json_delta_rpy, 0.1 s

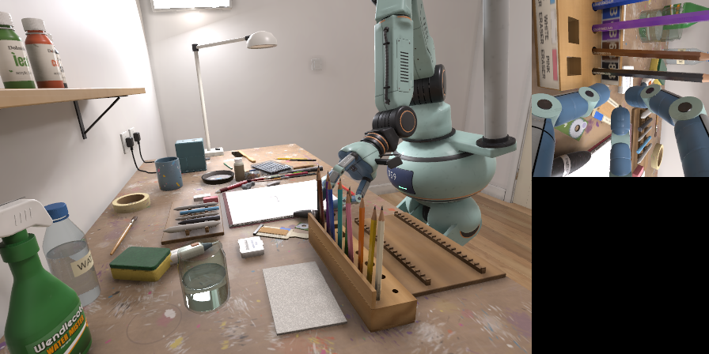R 446 359 93, 80 35 -48, 59 -44 67, 15, tips 0 -19 147, 12 7 147, -12 7 147. Base. Camera 669 903 328, -16 -94 -30, -98 19 -7

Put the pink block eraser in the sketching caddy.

{"arm": {"position": {"x": 14.9, "y": -20.1, "z": -2.0}, "rotation": {"roll": -6.4, "pitch": 0.6, "yaw": 4.3}}}
